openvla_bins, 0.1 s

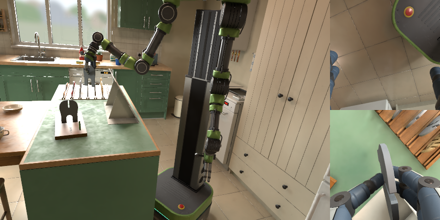R -527 -263 1453, -24 82 52, 35 -43 83, 0, tips 0 -8 145, 12 9 147, -12 9 146. L 258 397 1318, -10 96 25, 10 -24 97, 126, tips 0 75 145, 12 -74 147, -12 -74 147. Base. Camera 1427, 9 -93 -34

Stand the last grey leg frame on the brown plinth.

124 140 114 130 115 123 0 128 128 128 128 128 128 128 128 128 128 128 128 128 128 128 255 128 128 128 128 128 128 128 128 128 128 128 128
